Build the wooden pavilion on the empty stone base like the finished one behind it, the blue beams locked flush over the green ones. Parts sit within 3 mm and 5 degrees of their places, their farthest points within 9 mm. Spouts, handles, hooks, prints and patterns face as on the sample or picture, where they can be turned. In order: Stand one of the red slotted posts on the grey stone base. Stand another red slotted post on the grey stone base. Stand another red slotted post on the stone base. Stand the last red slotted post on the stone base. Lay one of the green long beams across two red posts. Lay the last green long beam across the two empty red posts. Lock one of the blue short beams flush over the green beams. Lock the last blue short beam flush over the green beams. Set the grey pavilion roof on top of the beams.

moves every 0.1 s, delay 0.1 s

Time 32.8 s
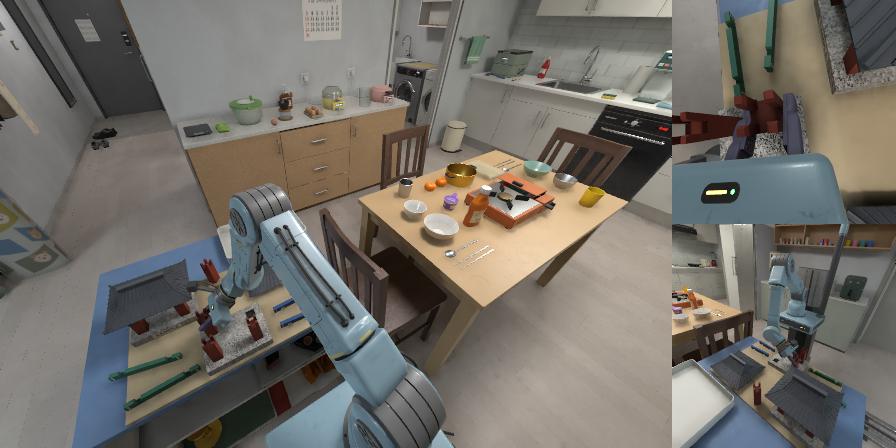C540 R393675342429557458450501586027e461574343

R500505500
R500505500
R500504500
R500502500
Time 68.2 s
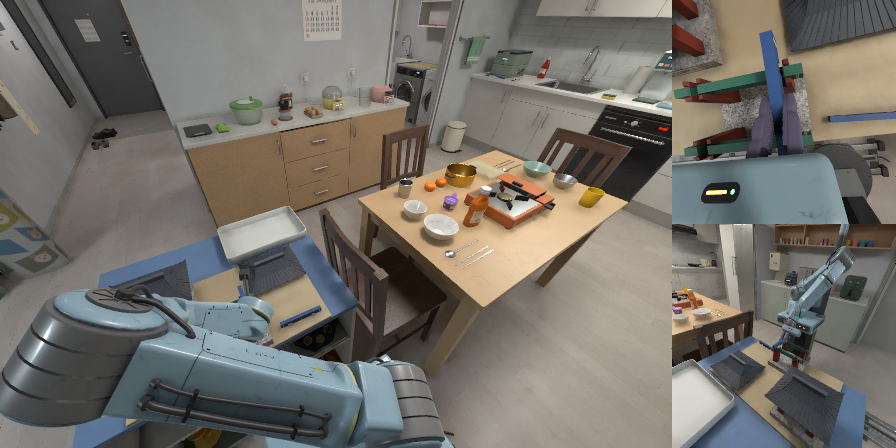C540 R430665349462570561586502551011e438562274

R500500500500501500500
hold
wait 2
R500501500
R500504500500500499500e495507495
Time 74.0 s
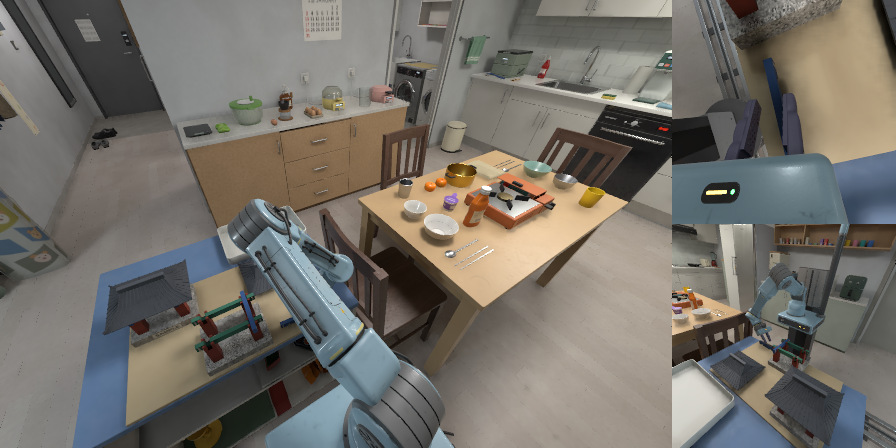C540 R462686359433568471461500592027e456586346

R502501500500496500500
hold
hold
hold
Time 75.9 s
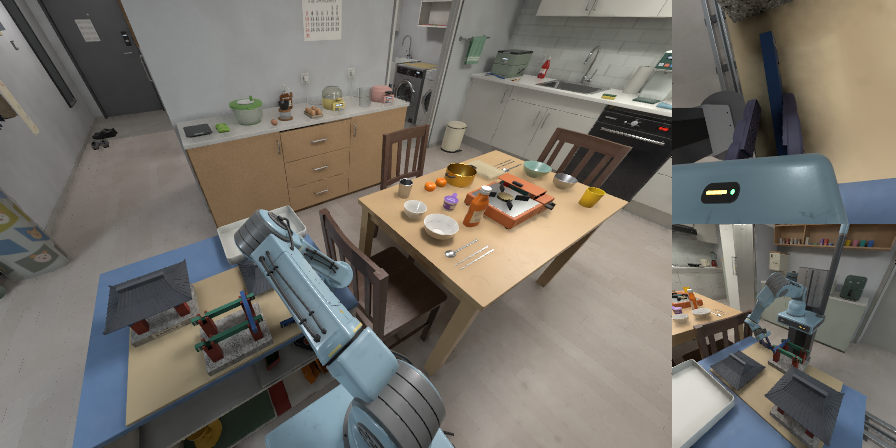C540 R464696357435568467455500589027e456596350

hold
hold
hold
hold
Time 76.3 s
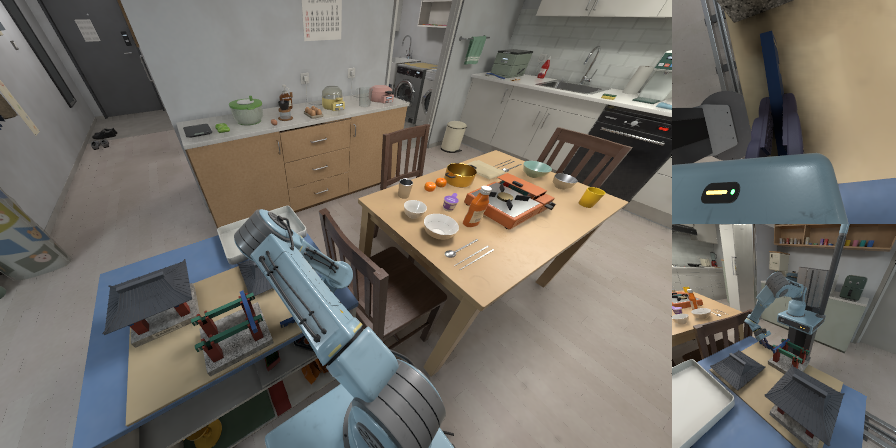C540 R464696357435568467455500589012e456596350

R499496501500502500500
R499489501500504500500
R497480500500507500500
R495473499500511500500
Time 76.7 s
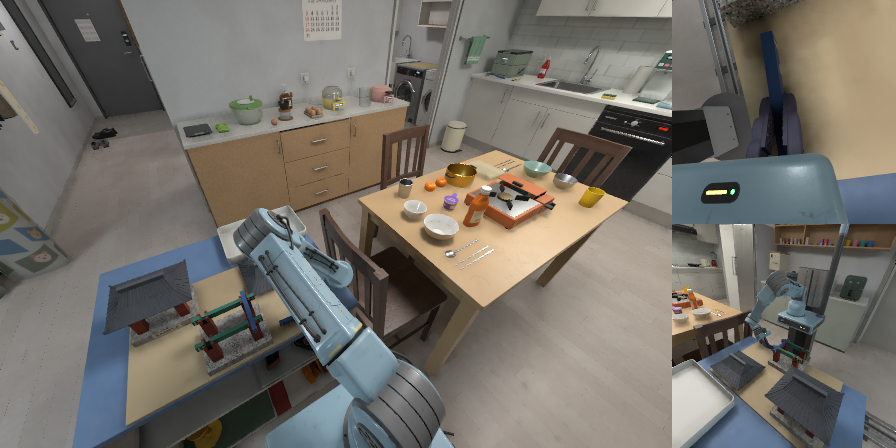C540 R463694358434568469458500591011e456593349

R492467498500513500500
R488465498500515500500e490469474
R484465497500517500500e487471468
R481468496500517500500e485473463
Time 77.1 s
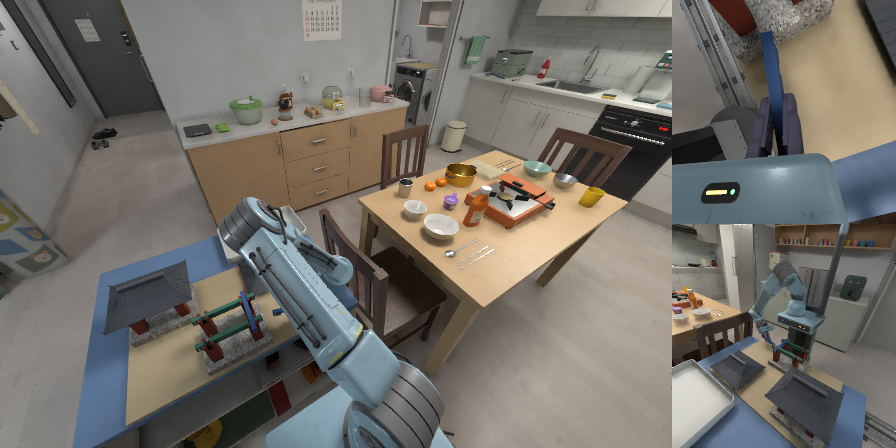C540 R461682357430568480473501596011e453581340

R479470495500517500500e482477458
R476473494500517501500
R473476493500518501500
R472478492500518500500
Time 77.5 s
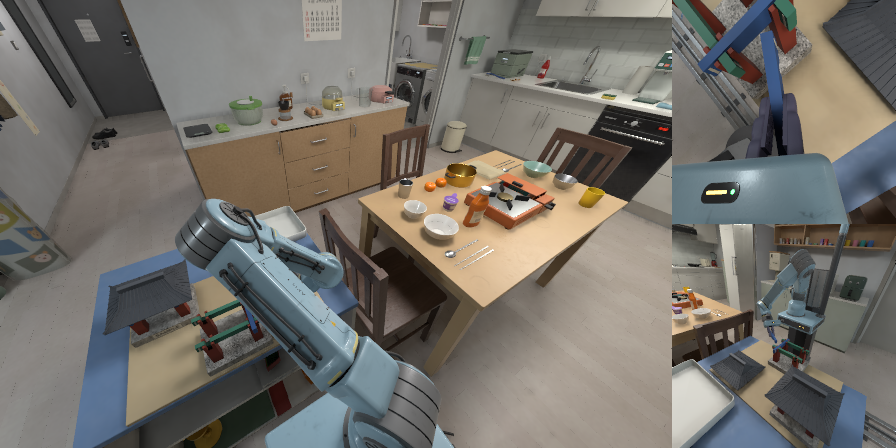C540 R451667355427568501503501600011e446570322

R469480491500517500500
R468483492500517500500
R467486491500518499500
R467487489501518499500
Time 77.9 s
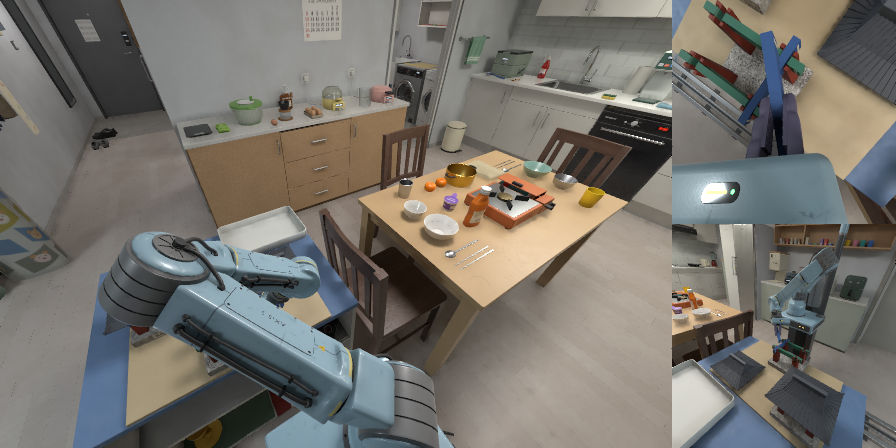C540 R437658351430569519529502596011e437566295

R467489489501517500500e492509432
R468491490500517500500
R469495489500518500500
R471499488501518500500
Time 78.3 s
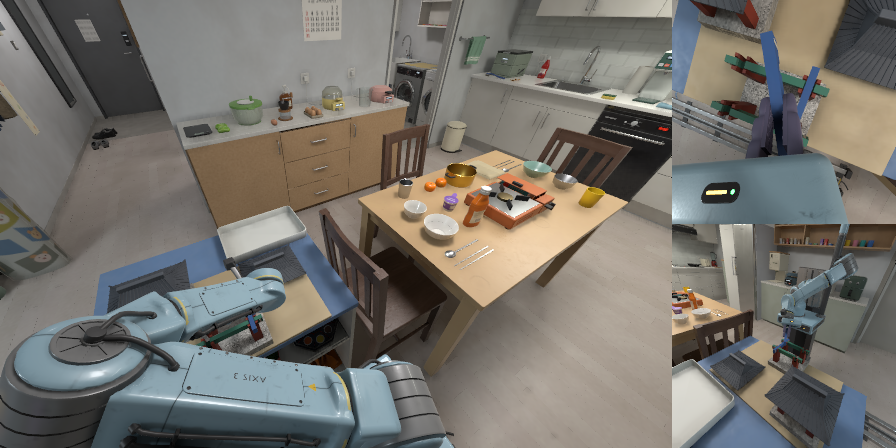C540 R423653346438570537553502585011e434569266

R472503487501517500500
R474508486500517500500
R477514486500517500500
R482519487501515499500
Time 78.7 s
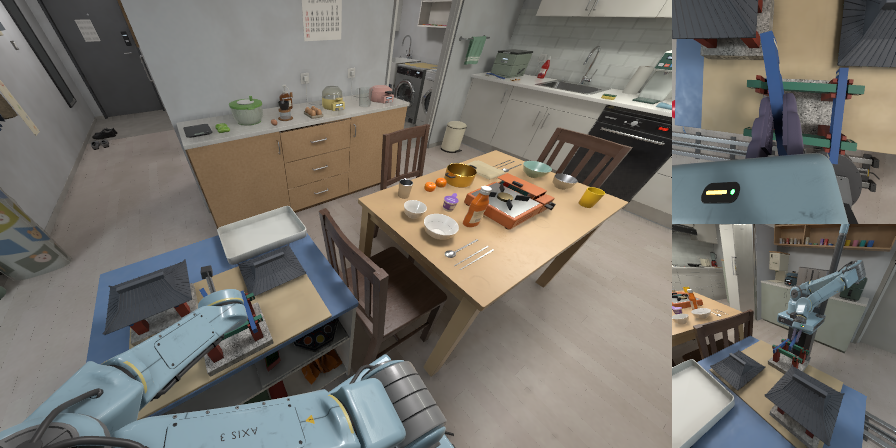C540 R411654340450570552574502567011e436574246

R487520488500512499500
R491518490500509500500
R495514494500506500500
R498509497
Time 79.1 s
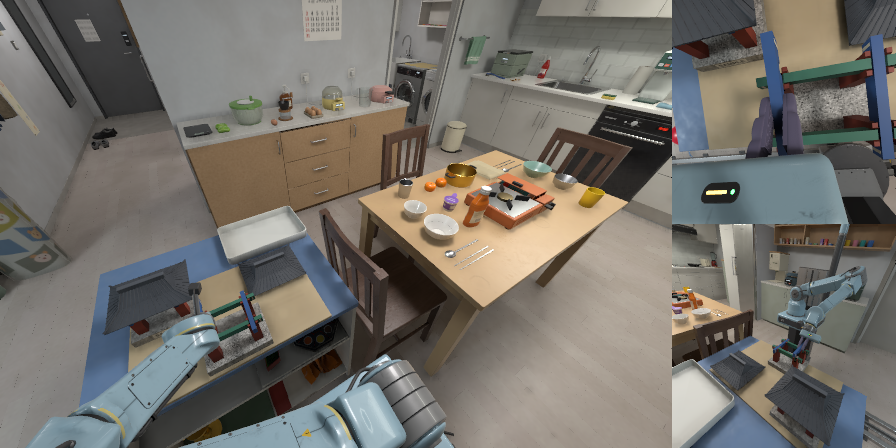C540 R405662335462570560585502552011e435580238

R500504499
hold
hold
R500500501
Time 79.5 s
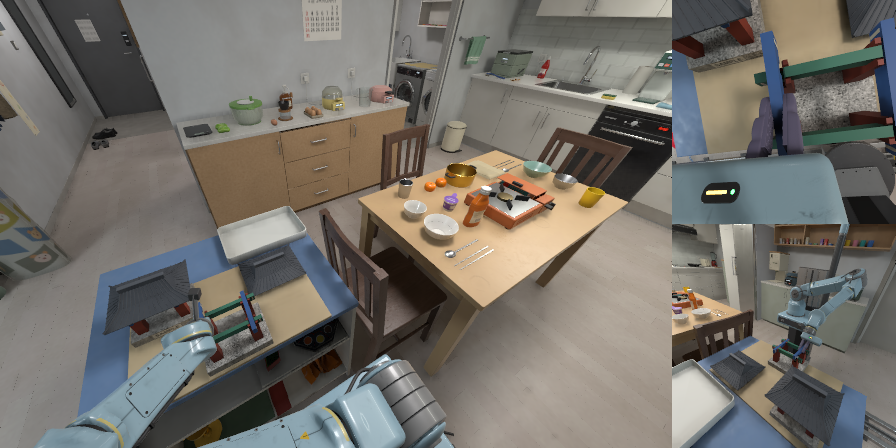C540 R404665334464570561587501550011e435582238

hold
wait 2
R500501500
R500503499501500500500
R501505499
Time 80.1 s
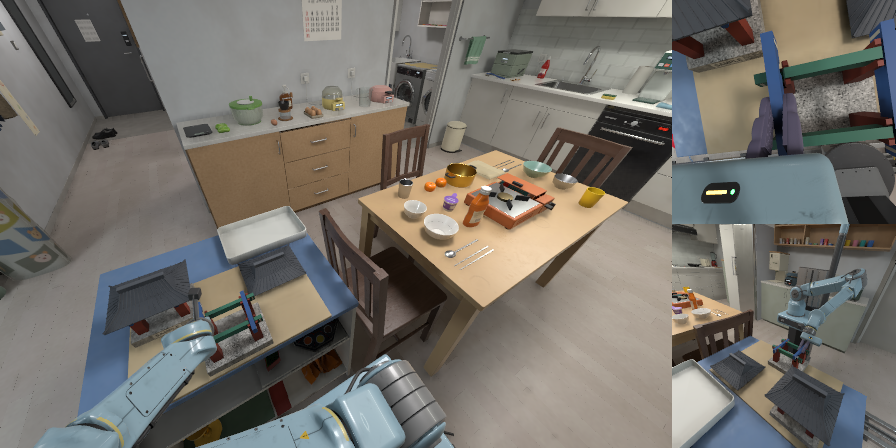C540 R404665334463570561587501550011e435582238

R501506500
R500506500500500501500
R499505500
R500505500
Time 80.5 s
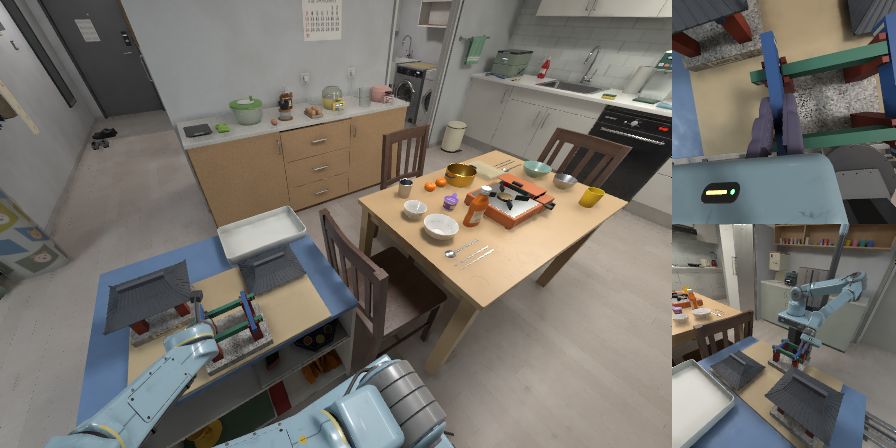C540 R405668334463569562587501550011e434586236

R500505500
R500507500
R500507500
R500506501
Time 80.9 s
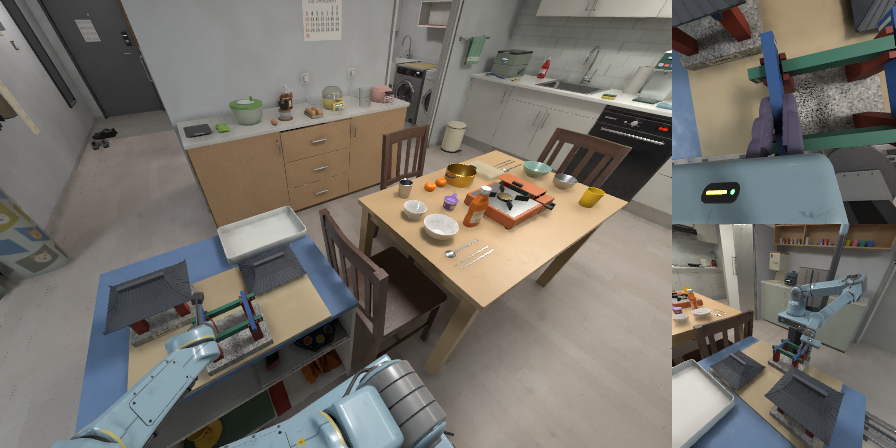C540 R405669334463569562586501550011e433588236

R500507500
R500508500
R500508500
R500506500
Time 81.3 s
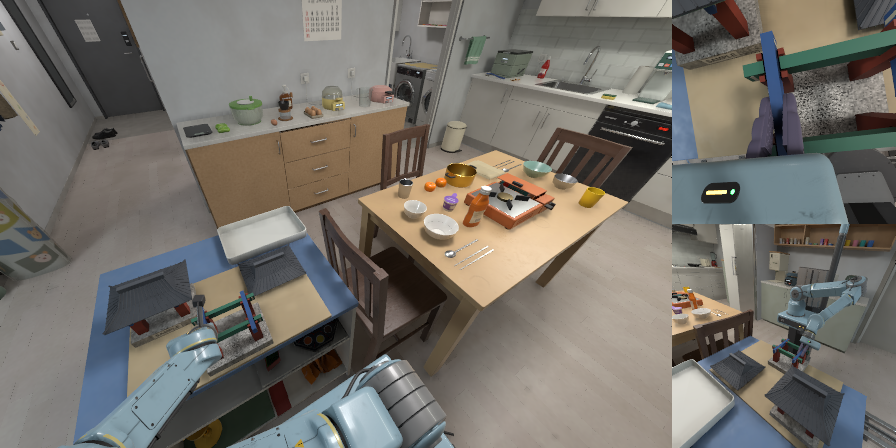C540 R405672334463569562587502550011e432591236

R499507500
hold
R499506500
R499504501
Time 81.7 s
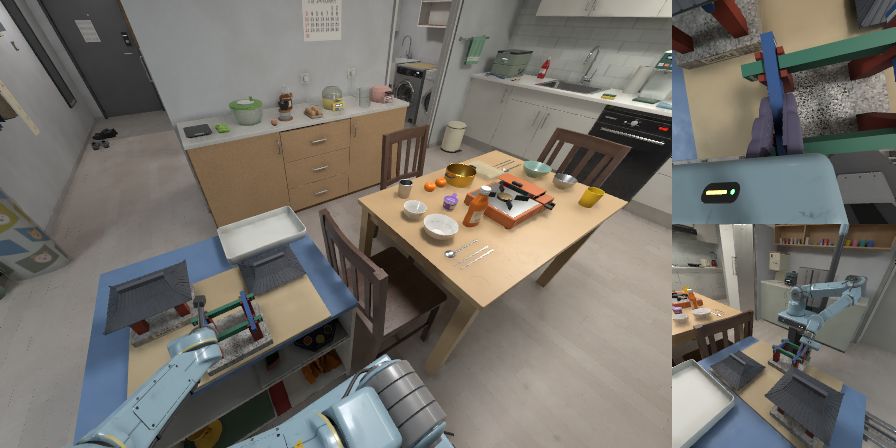C540 R404672334463569562587502550011e432592235

R499503501
R500502500
hold
hold
R500500500500500500500
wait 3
R500500500500500500521
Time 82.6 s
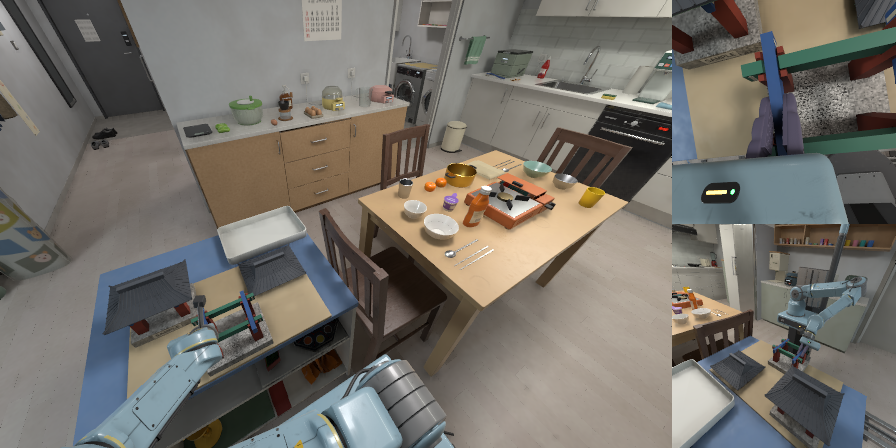C540 R405672334463569562587502550011e432592235

hold
hold
hold
hold
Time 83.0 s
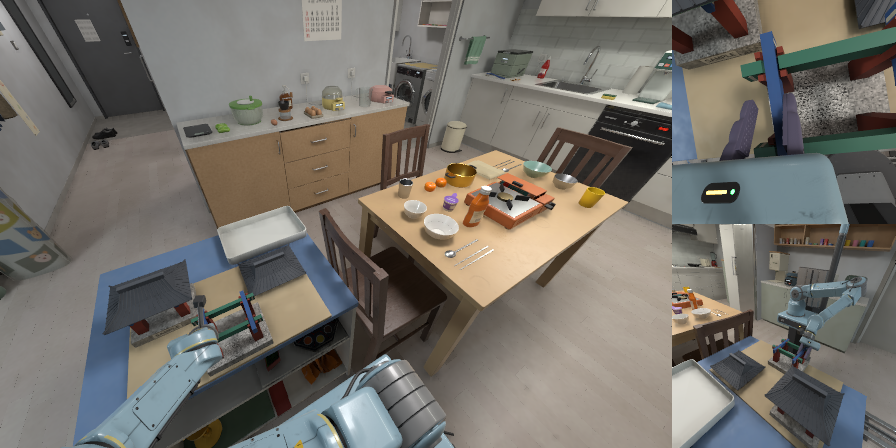C540 R405672334463569562587502550033e432592235

R502497502500498500500
R504494504499496499500
R504492505499493500500
R503490506500489500500
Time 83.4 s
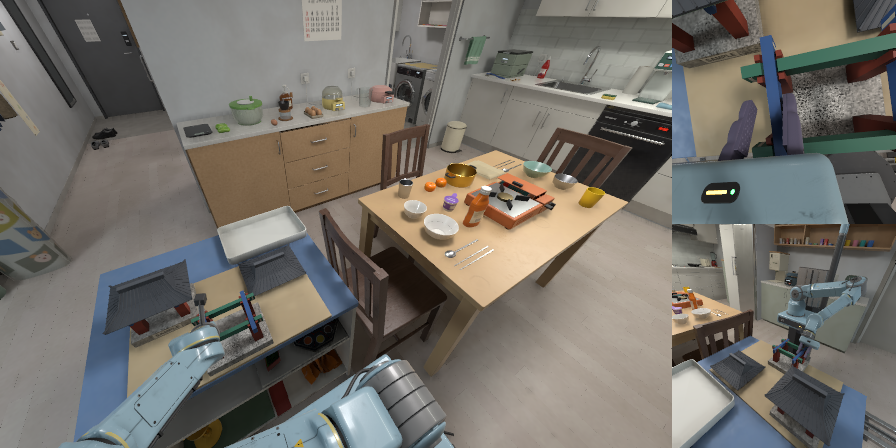C540 R406671335461569561585501553032e432591236

R503489509500485500500
R504490513500483501500
R505491516500482501500
R505492518500481500500
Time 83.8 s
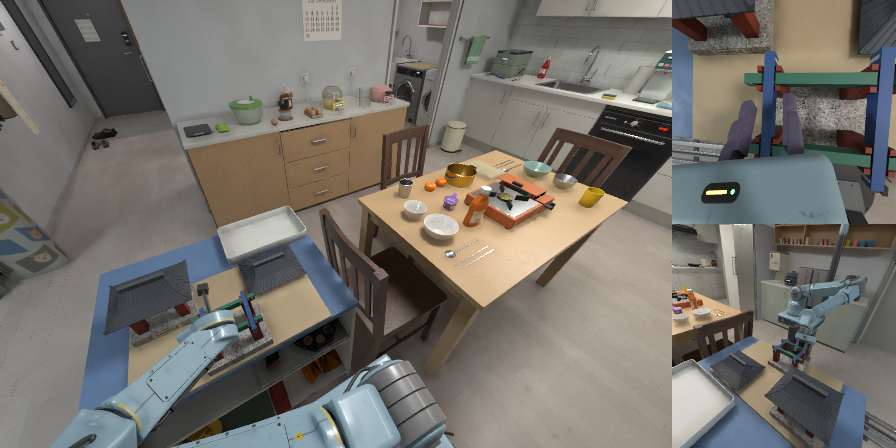C540 R407666339449569551572502569032e430590243

R505493522500481500500
R506495526500481501500
R507497528500481501500
R508498531500481500500
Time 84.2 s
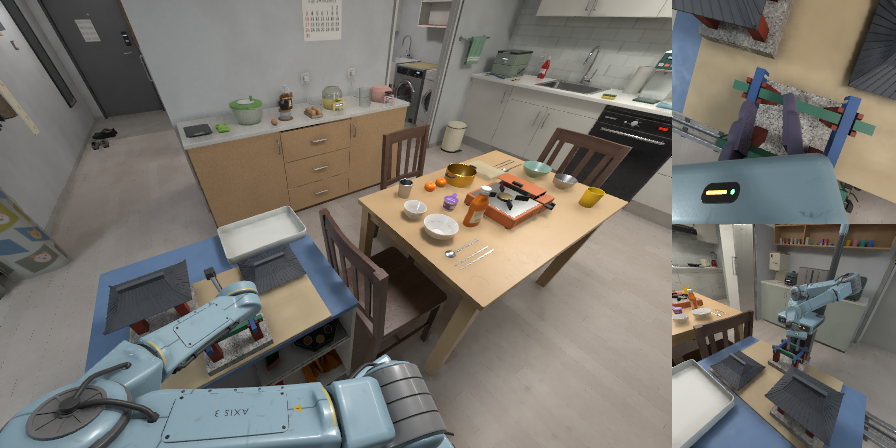C540 R409663348435568535549502587032e426587262

R509500533500481500500
R510501536500481500500e508496566
R511502538500482501500e512500565
R511503538500482501500e516502564
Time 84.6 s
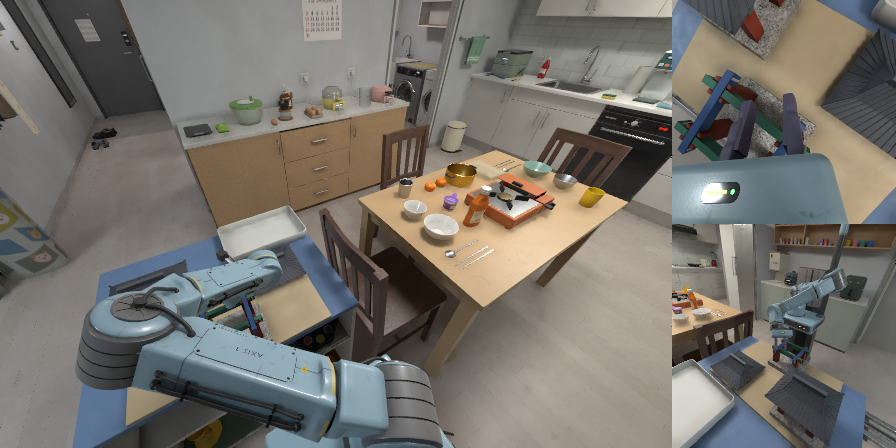C540 R412662361428567518526502597032e428584291

R512504540500481500500e520504564
R512505539500481500500e522507560
R513507539500481500500
R513509538500482500500
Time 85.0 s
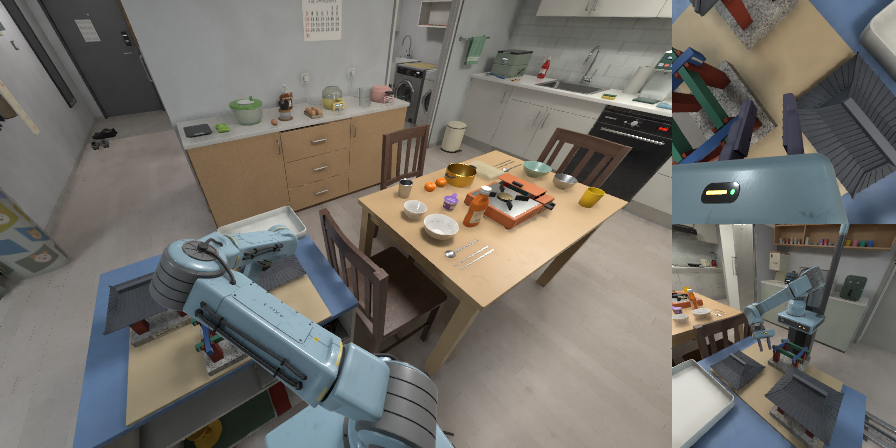C540 R418664380425566494494501600032e436586318

R514510539500482500500
R514511539500482501500
R514512535500483501500
R512511530500485500500
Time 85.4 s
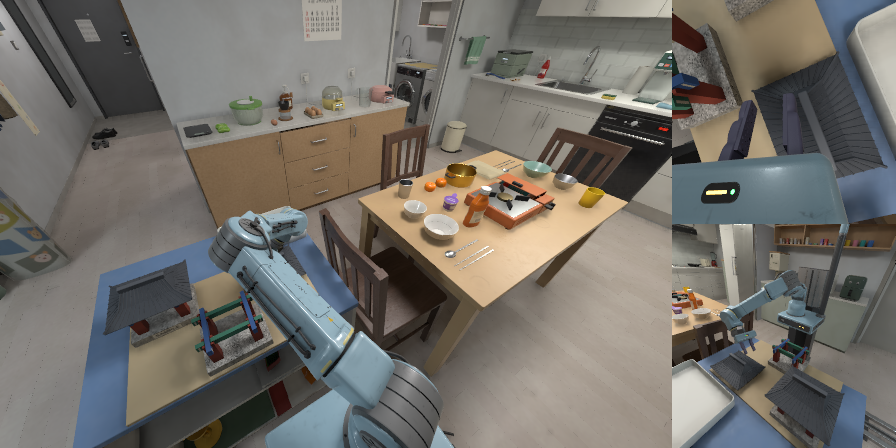C540 R424668398429566474466501594032e449594342

R508509523500489500500
R506507516500493500500
R503503508
R501501503500499500500
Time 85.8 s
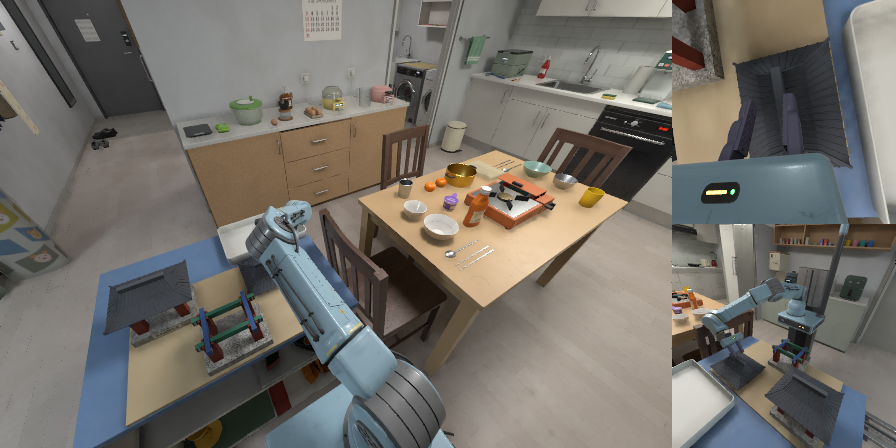C540 R428672408435566462450501587032e460603355

hold
hold
hold
R500504499501500501500e497504498
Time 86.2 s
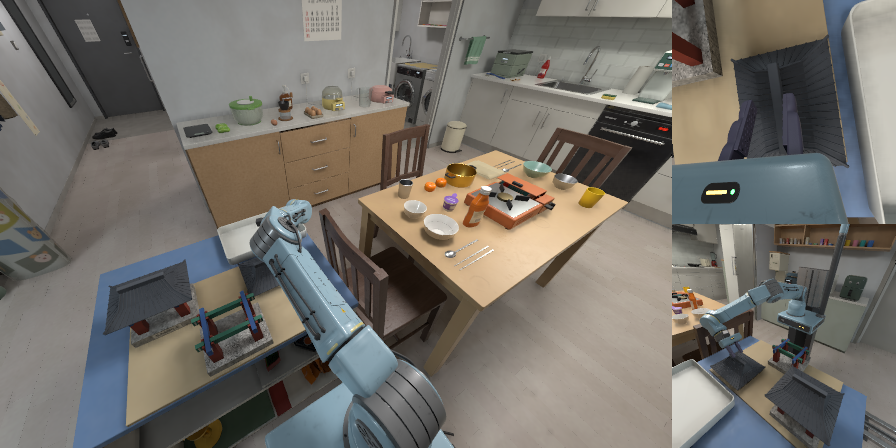C540 R428672409435566461449501586032e461604356

R500510499
R500514498
R501516498
R501514498
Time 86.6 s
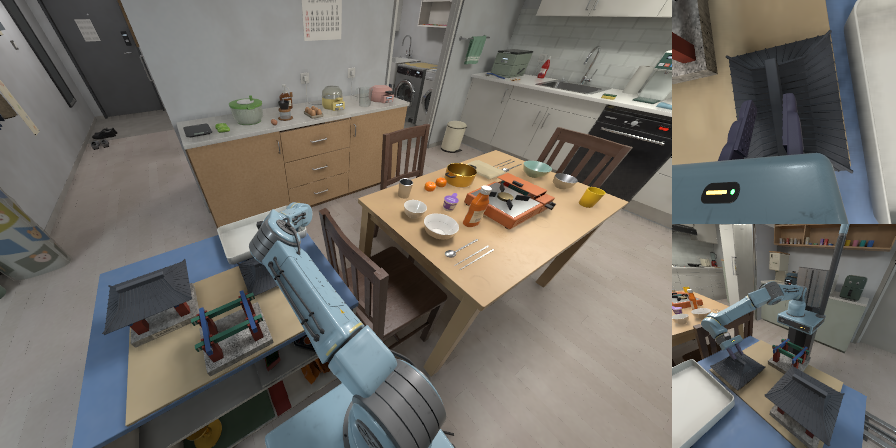C540 R428676409435565462449500586032e460606355

R501510499
R501505499
hold
hold
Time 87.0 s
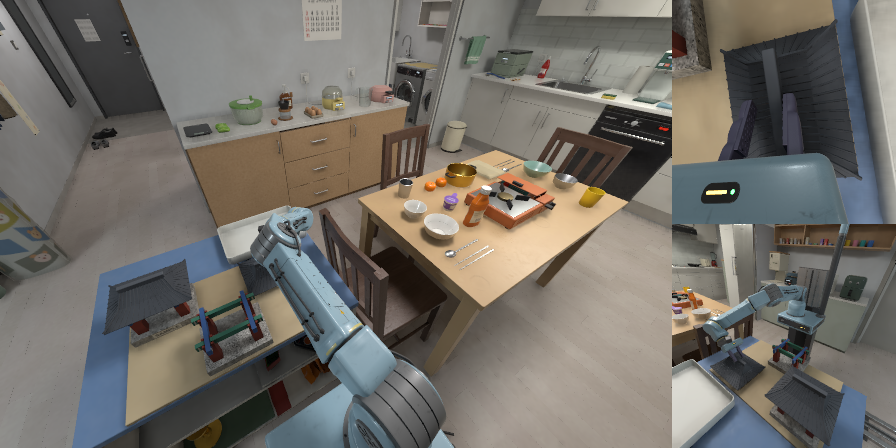C540 R429680408435565462449500586032e460609356

hold
hold
R500500500500500500468
hold
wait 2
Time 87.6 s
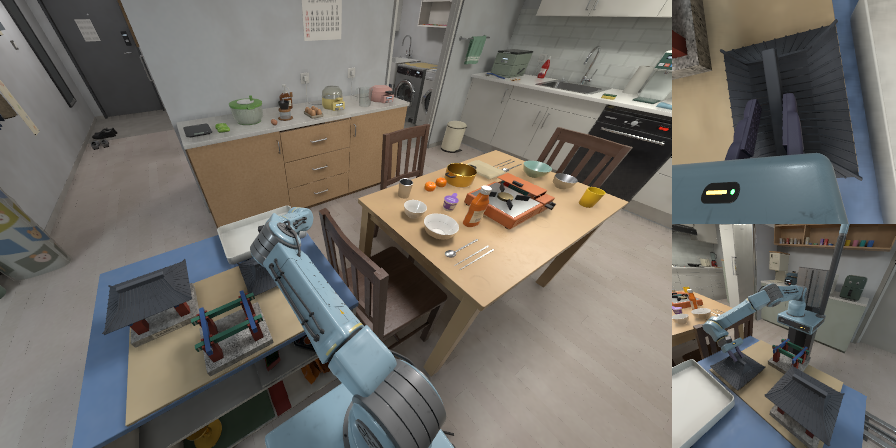C540 R429680408435565462449500586022e460609356

hold
hold
R498496499
R495489497
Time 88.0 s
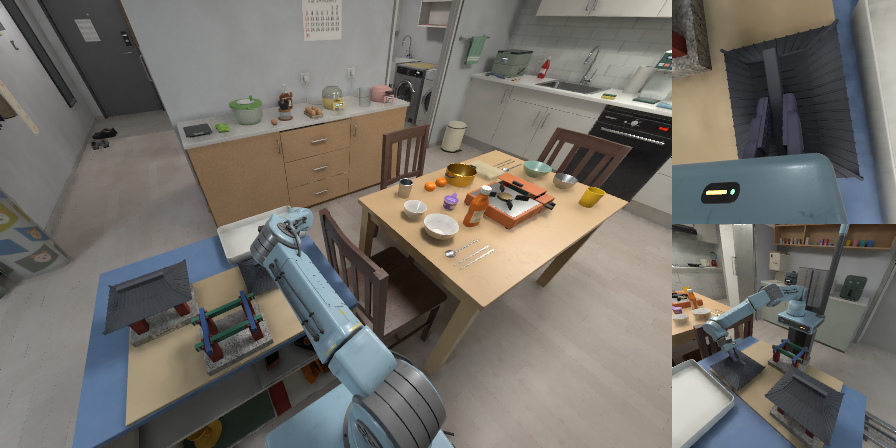C540 R429680408435565462449500586014e460609356

R491479494
R488469491
R486463486e487472483
R484458481
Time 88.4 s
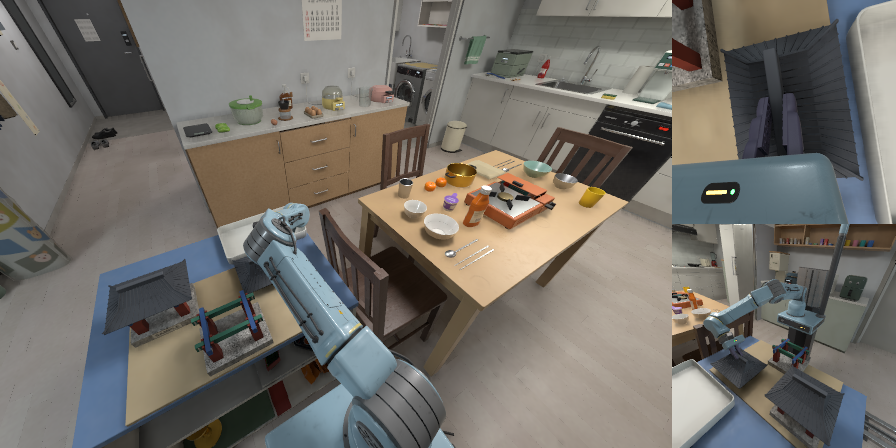C540 R425672405435565462449500586014e457602352

R483456475
R486457471
R488460467
R491464463e489463464
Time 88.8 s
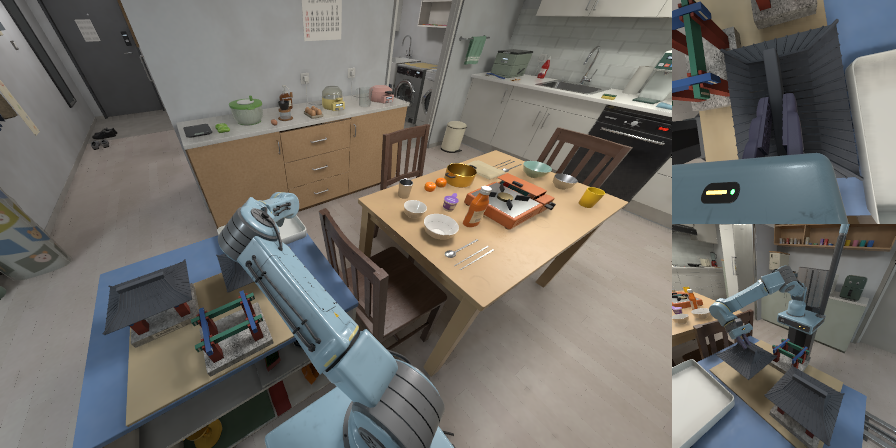C540 R418654395435566462449500586014e451586341

R494468458
R497472455499500500500
R500477453
R500483450
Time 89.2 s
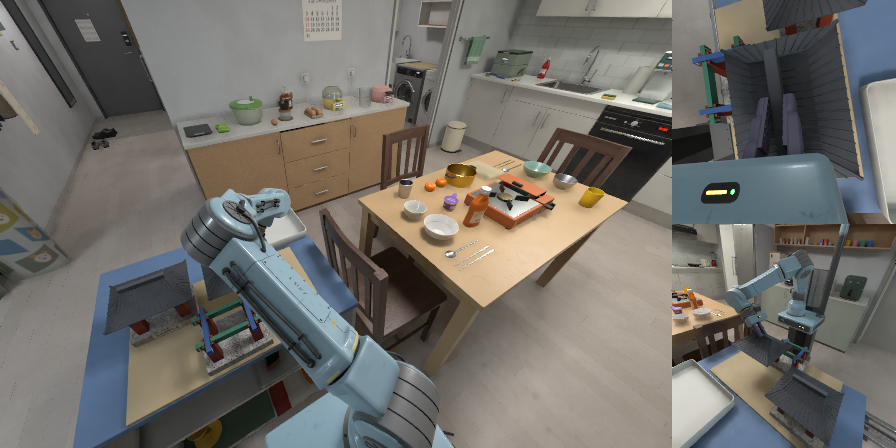C540 R416640377435565462450500586014e448570324

R499493449e496478458
R499503448e493486460
R498513453
R498521461
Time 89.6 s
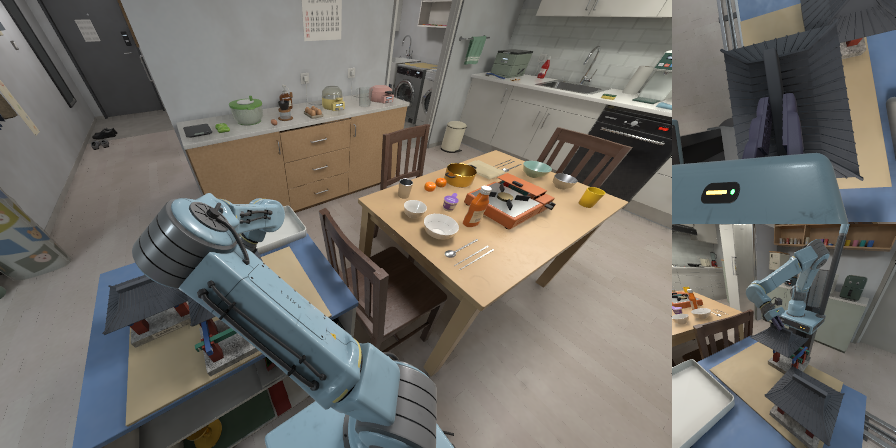C540 R416636357435565461450501586014e446559306

R498524472
R499522481
R500515490
R500508496
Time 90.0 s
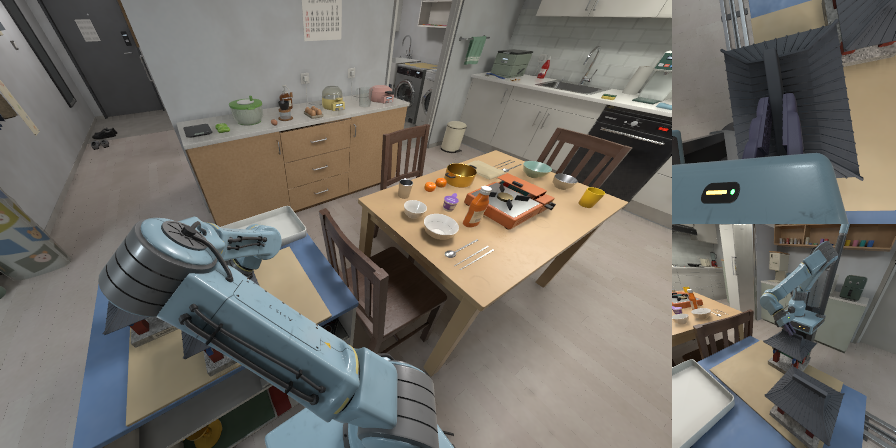C540 R415646341435565461449501586014e442561299

R500504499
hold
hold
hold
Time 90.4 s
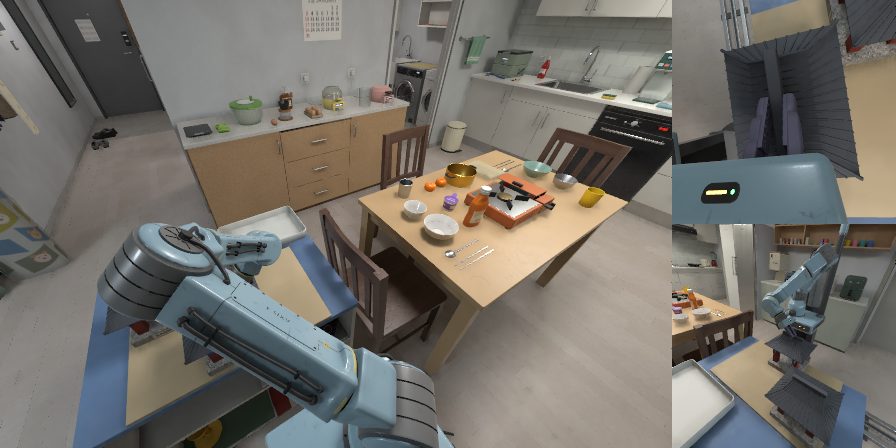C540 R415649340435565461449501586014e441562299

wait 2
R500500500
R500502501
R500504501
R500504501
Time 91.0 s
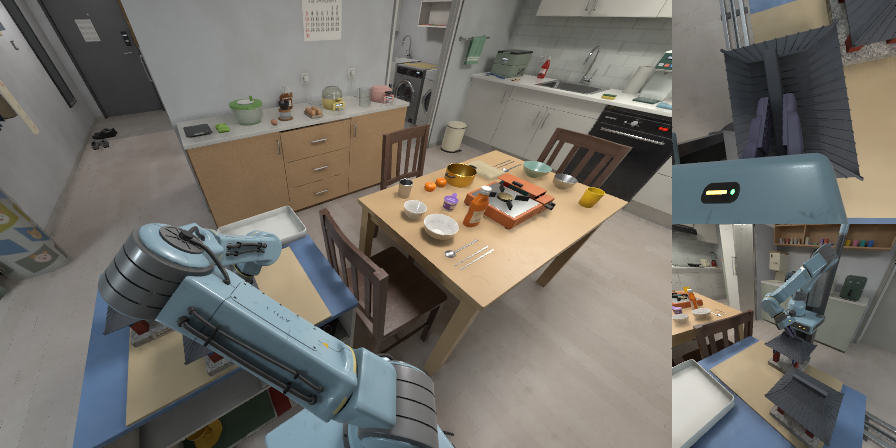C540 R415650340435565461449501586014e441563299

R500504500
R501504500
R501505500
R500505500
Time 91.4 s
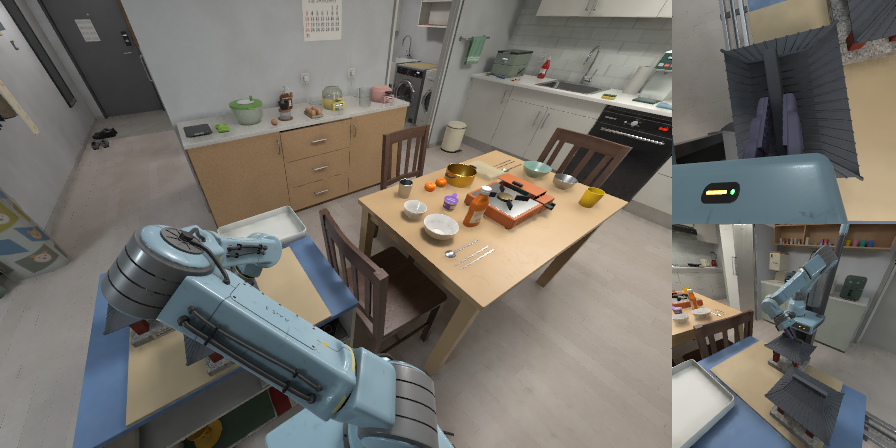C540 R415652340435565461449501586014e440564300

R500504500
hold
hold
hold
R500500500
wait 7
R500500500500500500530
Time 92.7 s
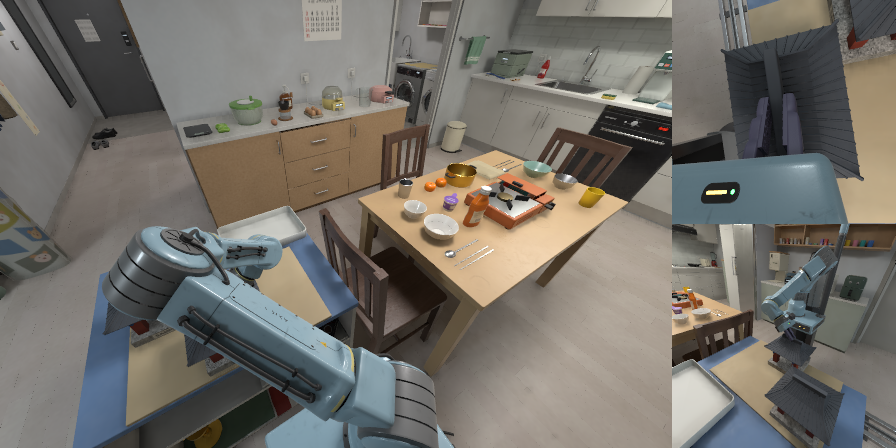C540 R415653340435565461449501586014e439565300

hold
hold
hold
hold
